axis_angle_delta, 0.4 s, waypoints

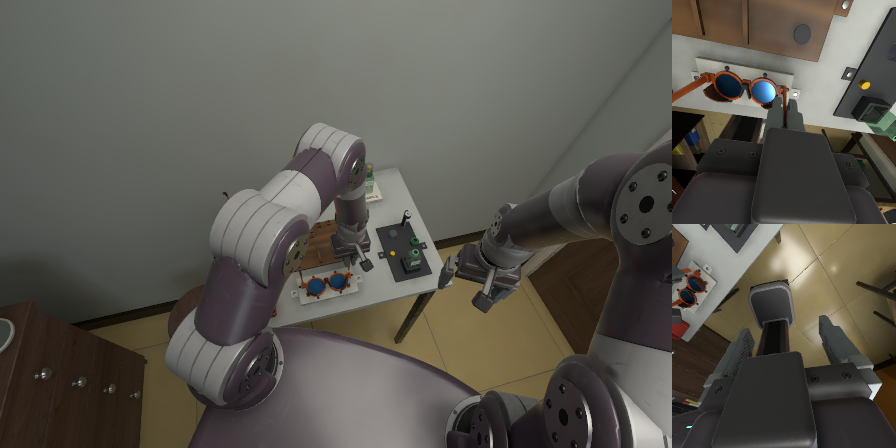R 330 -163 312, 0 0 -100, 0 -100 0, 94. L 426 106 103, 1 0 -100, 51 -86 1, 9. Base. Camera 10 20 933, 53 16 -84, 29 -96 0

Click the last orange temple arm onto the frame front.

left position: -1.1 -0.4 -0.3; gripper: 0.0
base: 0.0 0.0 0.0
